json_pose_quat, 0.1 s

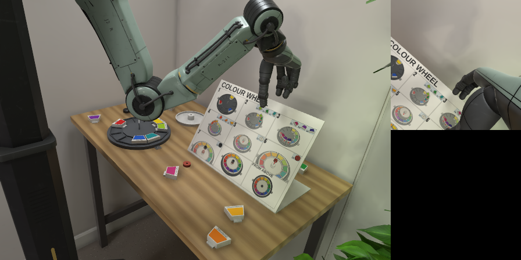R 497 -261 315, 6 -3 -100, 99 13 5, 78, tips 19 8 149, 31 104 150, 8 105 150, -13 48 80. Base. Camera -171 -742 615, 55 69 -47, 79 -61 5
{"arm": {"position": [0.497, -0.261, 0.315], "rotation": [0.030, 0.660, 0.751, 0.009], "gripper": 0.078, "thumb": [0.019, 0.008, 0.149], "index": [0.031, 0.104, 0.150], "middle": [0.008, 0.105, 0.150], "ring": [-0.013, 0.048, 0.080]}, "base": [0.000, 0.000, 0.000]}

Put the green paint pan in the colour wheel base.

{"arm": {"position": [0.496, -0.261, 0.315], "thumb": [0.019, 0.007, 0.149]}, "base": [0.051, 0.000, 0.000]}
